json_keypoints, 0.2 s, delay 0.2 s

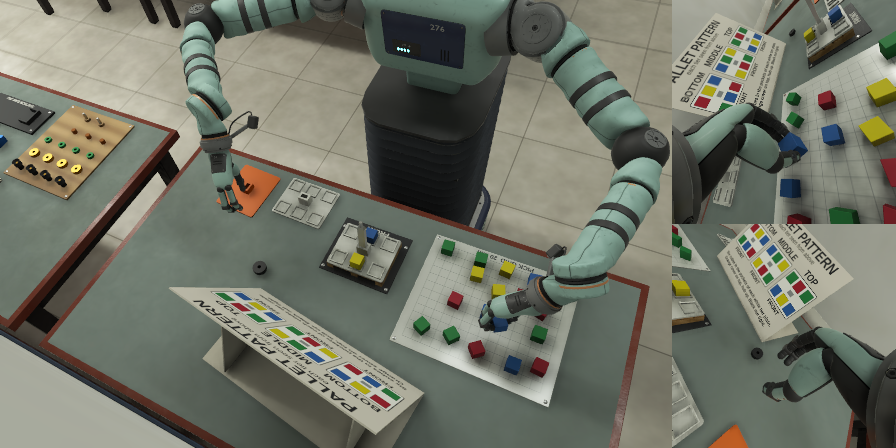R 560 -248 149, -5 14 -99, 94 34 0, 38, tips 13 14 104, 18 65 105, 3 64 105. L 588 340 78, 0 1 -100, -52 85 1, 19, tips 12 -25 104, 17 -56 105, 4 -57 105. Base. Camera 1024 313 1008, -46 -32 -83, -43 89 -11
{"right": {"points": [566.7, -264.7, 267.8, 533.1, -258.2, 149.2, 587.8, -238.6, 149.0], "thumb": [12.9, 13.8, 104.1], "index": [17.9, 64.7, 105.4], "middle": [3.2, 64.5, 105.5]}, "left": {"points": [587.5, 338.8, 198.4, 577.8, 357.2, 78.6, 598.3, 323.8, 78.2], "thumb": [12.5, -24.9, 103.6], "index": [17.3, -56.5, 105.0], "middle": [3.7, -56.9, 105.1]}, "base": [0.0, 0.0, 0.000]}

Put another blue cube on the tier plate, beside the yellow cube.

{"right": {"points": [567.0, -265.3, 267.5, 533.3, -258.8, 148.9, 588.3, -239.1, 148.7], "thumb": [13.0, 13.8, 104.1], "index": [17.9, 64.7, 105.3], "middle": [3.3, 64.5, 105.4]}, "left": {"points": [591.9, 263.2, 221.2, 583.6, 272.4, 101.2, 600.5, 254.6, 101.2], "thumb": [15.6, -42.7, 97.7], "index": [16.9, -43.3, 101.1], "middle": [3.3, -50.8, 103.1]}, "base": [0.0, 0.1, 0.000]}
